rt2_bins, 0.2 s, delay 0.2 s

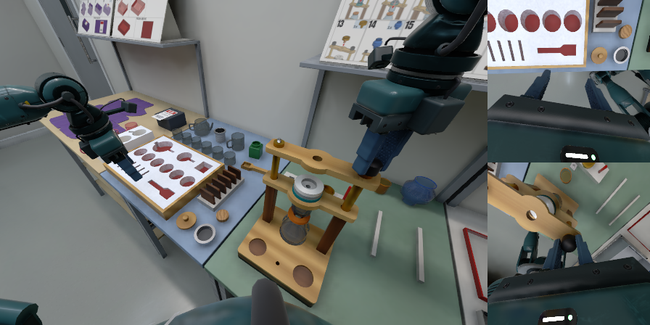R 354 -167 1095, -1 0 -100, 33 -94 0, 27. L 443 339 963, 14 -15 -98, -69 -72 1, 68. Base. Head 6 39. Camera 114 9 1276, 77 8 -63, 10 -99 0

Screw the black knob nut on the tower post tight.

0 128 128 128 128 128 46 206 128 128 128 128 128 128 98 128 128 128 128 128
